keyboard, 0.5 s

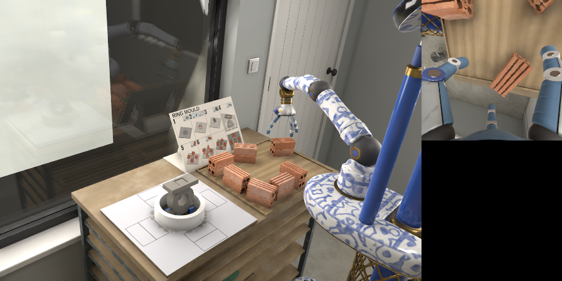R 453 829 1735, 9 94 -34, -22 35 91, 142, tips 0 -54 147, 81 47 141, -81 46 141. Base. Camera 984, 3 46 89, 100 -7 0

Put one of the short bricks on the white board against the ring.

> d8 f10 w9 x1
